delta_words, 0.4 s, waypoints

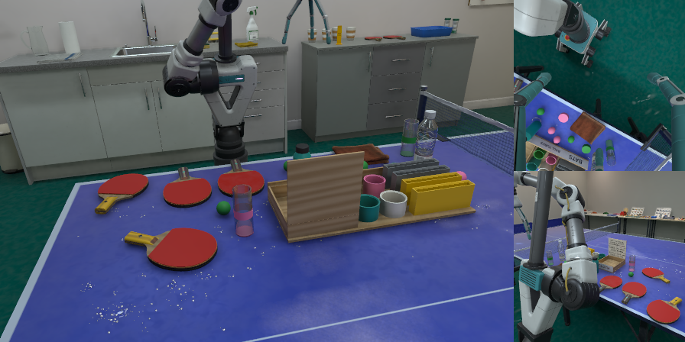R 189 196 1528, 0 100 0, 97 0 23, 175, tips 0 -96 200, 83 48 200, -83 48 200. Base. Camera 576, -2 44 90, 100 4 0

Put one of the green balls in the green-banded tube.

R left 10 down 11 near 12 cw 2 close 18t500513500i489494500m511494500
